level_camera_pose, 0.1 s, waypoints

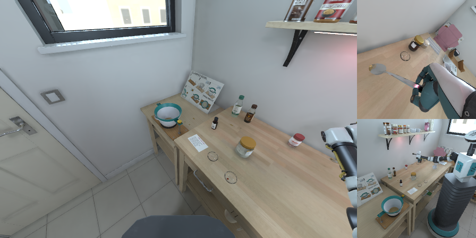R 730 514 224, -5 100 1, 80 4 -60, 5, tips 17 32 107, 18 59 108, 7 44 65, -10 42 57, -22 41 52. Base. Head 0 41. Camera 719, 0 66 75, 100 0 0
R683629306495600501580504440005t500500500i500500500m500500500r500500500l500500500 B500500500 E500500

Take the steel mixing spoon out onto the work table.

R685646302504600503572500431000t500504497i501494497r500499500l501499501 E497500
